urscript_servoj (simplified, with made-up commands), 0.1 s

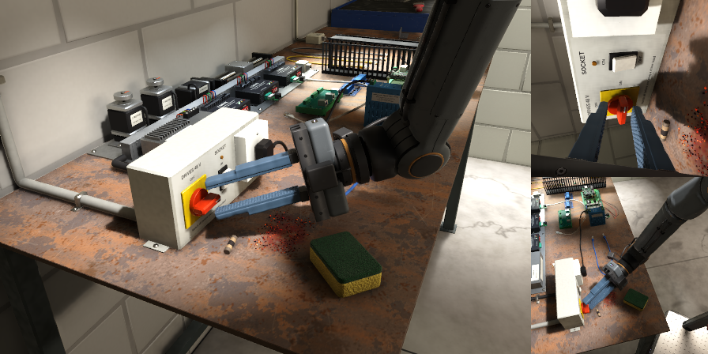R joints 7 28 131 -84 -73 124, 590 200 65, 31 92 -24, -28 -15 -95, 34. Torso joints 492. Camera 49 356 395, 81 -34 -47, -40 -92 -3
servoj([0.1199, 0.4894, 2.2777, -1.4653, -1.2729, 2.1704])
rq_move(188)
set_torso([0.492])

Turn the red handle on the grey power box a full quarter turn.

servoj([0.1668, 0.4493, 2.2935, -1.5145, -1.2865, 2.1949])
rq_move(130)
